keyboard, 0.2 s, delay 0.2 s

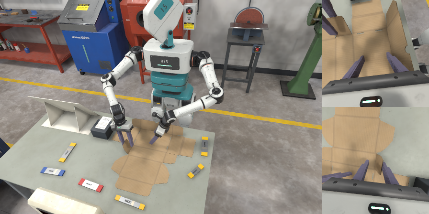R -281 1007 784, 11 97 -20, -94 16 29, 50. L -121 1050 865, -46 88 14, 30 0 95, 85. Base. Camera 1869, -5 67 74, 100 7 0

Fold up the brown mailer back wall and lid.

R> s1 j2 x40
